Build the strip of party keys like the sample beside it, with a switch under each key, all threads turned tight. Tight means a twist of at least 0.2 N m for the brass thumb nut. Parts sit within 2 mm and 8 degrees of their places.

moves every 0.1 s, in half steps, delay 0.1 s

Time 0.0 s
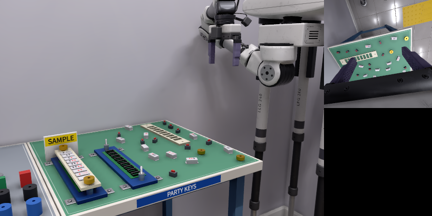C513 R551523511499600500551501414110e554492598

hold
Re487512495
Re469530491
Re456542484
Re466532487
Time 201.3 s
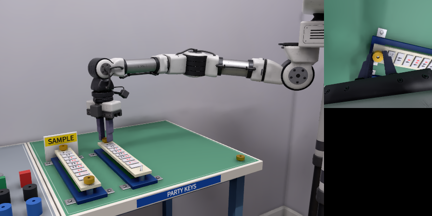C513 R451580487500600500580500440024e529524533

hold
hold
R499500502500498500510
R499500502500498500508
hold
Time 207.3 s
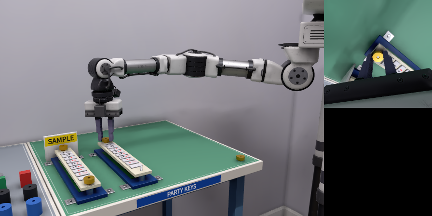C513 R451580487500600500599500487028e529525533

hold
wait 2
R500482500500498500500
R507468499500494500500
R530468495500478500500
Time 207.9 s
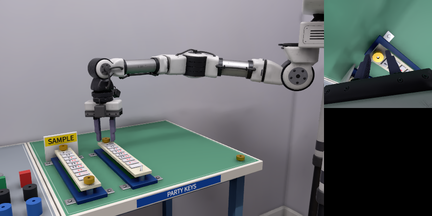C513 R451579487500600500599500488036e529524533

R556478493500460500503
R578488488497446501500
R590492486497436501500
R598496485498432499500
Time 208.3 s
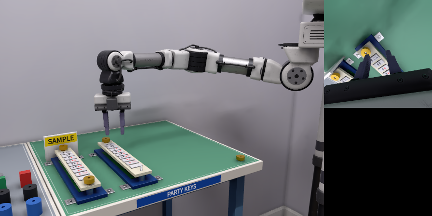C513 R461575485500600500599500513039e531521543

R599496483500430500500
R599498483500430500500
R599498483498430499500e518506543
R599498483498432499500e517508538
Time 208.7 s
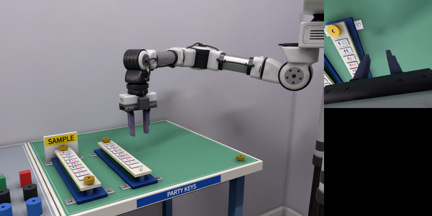C513 R482575482499600501581500559039e536519554

R598498485498432499500e514506530
R598498485498430499500
R599498483498430499500
R599498483500430500500
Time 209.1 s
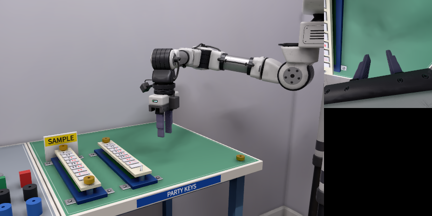C513 R502575478499600500543500590039e539520561

R599498483500432500500
R598500485500432500500
R598500485498432499500
R598500485498432499500e496514498
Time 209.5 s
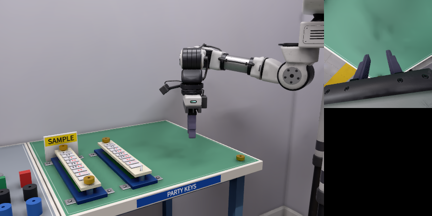C513 R523574474499600500495500600039e540520563

R596500484498432499500e492516489
R596504484500432500500
R593512485501432498500
R581526487501438498500
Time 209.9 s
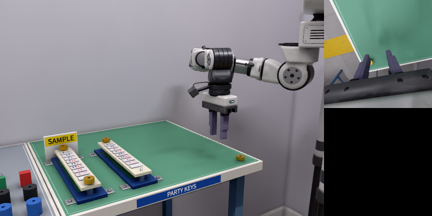C513 R543575471499600500447500585039e539523562

R562538489498448499500
R539542493498458499500
R520538497500468500500
R508528497500480500500
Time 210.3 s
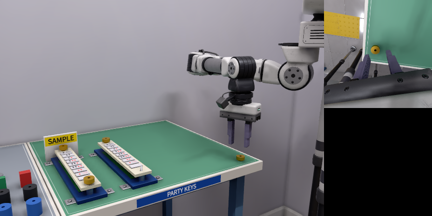C513 R557582469500600500419500558039e536526557

R503518499500488500500
hold
R500502500
hold
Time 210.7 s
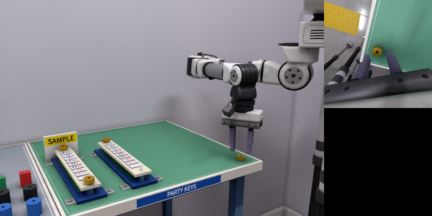C513 R558586468500600500413500549039e536529556

hold
R499502497500492500500
R499504497500484500500
R500508496500482500500
R500510496498484499500
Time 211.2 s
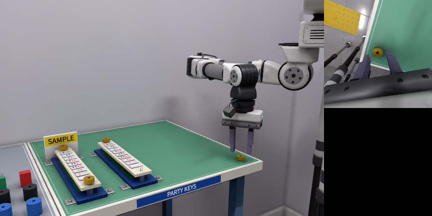C513 R558587468500600500410500544039e536529556

R499516497498490499500
R498520499500496500500
R500516500
R501510498
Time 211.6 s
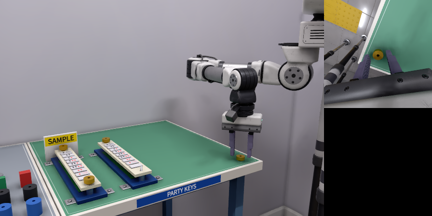C513 R558590468500600500407500537039e535531556

hold
R500502500
R500500500500500500492
hold
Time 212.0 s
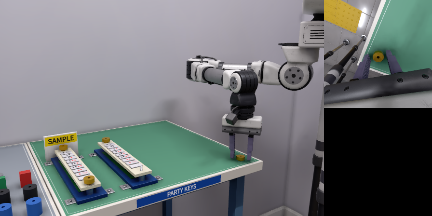C513 R558591467500600500407500537039e535531555

R500500500
R500500500500500500492
R500500500500500500492
R500500500500500500492
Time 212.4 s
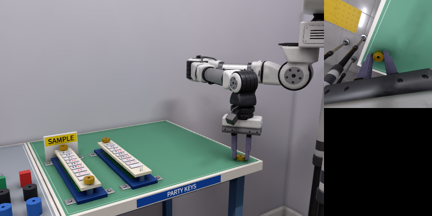C513 R558591467500600500407500537024e535531555

hold
hold
R500500500500500500492
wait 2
R499484502500496500500e502498501
R497466501500492500500e501492503
R494452499500476500500
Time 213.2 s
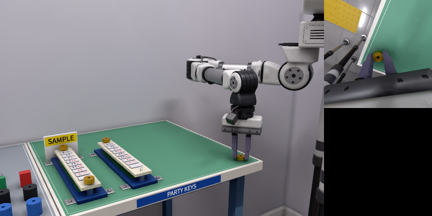C513 R558590467500600500407500536024e535531555

R488446494500456500500
R470444484500440500500
R451446477500430500500
R435462469498426499500
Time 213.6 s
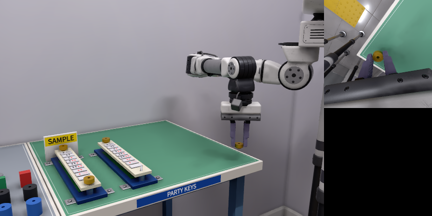C513 R555579466500600500400500509024e535527554

R428480465497424501500
R423492462499424502500
R423498461499424502500
R423502461498424499500e487518464
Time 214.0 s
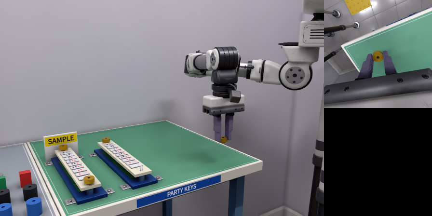C513 R540573459500600500410500456024e533527549

R423502462497424501500e489516465
R421502462497424501500e489510461
R422500460499424502500
R423500461499424502500
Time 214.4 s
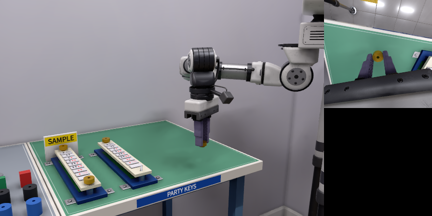C513 R524573451501600500446500416024e530530541

R423502461497424501500
R423502462497424501500
R423502462497424501500
R422502460497424501500
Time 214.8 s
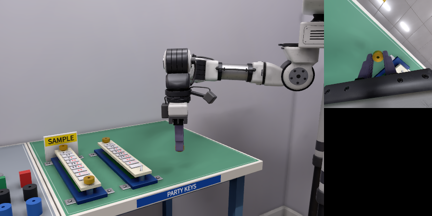C513 R507573443501600500497500400024e528530530

R423504461497426501500
R430506466498432504500
R439506471498440504500
R454508476499452502500
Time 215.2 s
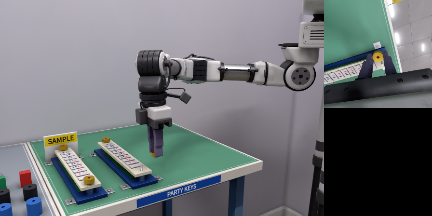C513 R492574435501600500547500412024e527529518

R467510481499464502500
R480512490499480502500
R493514496500492500500
hold
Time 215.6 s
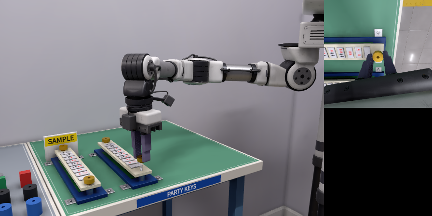C513 R484575432500600500569500428024e528529510

R500504500500498500500
hold
hold
R502500496
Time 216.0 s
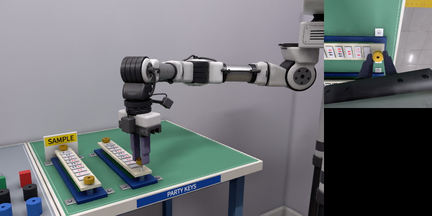C513 R484577432500600500570500429024e528529510

R501502494
hold
hold
R500502500
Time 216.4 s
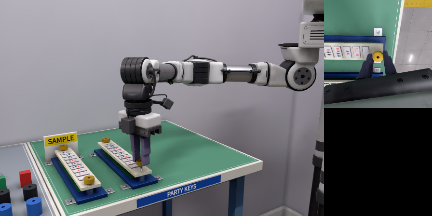C513 R484577431500600500570500429024e528529509

R500506500
R500508500
R500508500
hold
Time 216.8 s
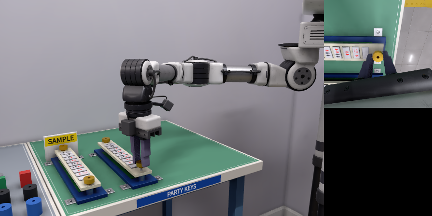C513 R484578431500600500570500429024e528530510

hold
hold
R500502500500500500490
R500506500
R500508500
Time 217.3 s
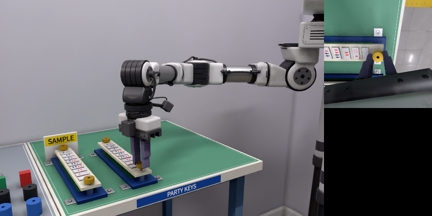C513 R484579431500600500570500429024e528530510

R500506500500508500500
R500504500500550500500
R500504500503594499500
R500504500503616499500
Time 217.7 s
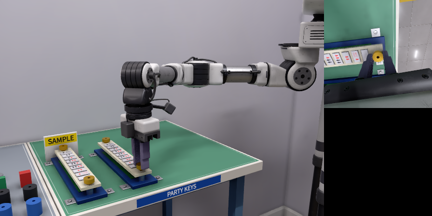C513 R484580431500600500552500415024e528531510

R499504502503622499500e498510499
R499504502503622499500
R499504502505622498500
R499504502505622498500
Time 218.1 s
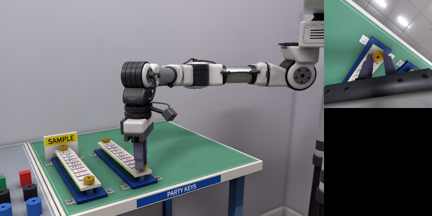C513 R484580431500600499470499405024e527532510

R499504502505624498500
R499504502504624500500
R499504502505622498500
R499504502505622498500e500506496
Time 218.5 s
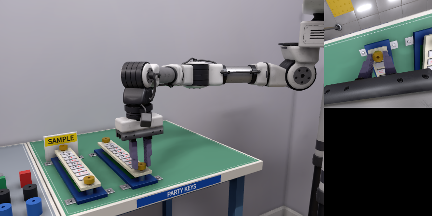C513 R484580431500600499407499462024e527532510

R499504502505622498500
R499504502505622498500
R499504502504624497500
R499504502503624499500
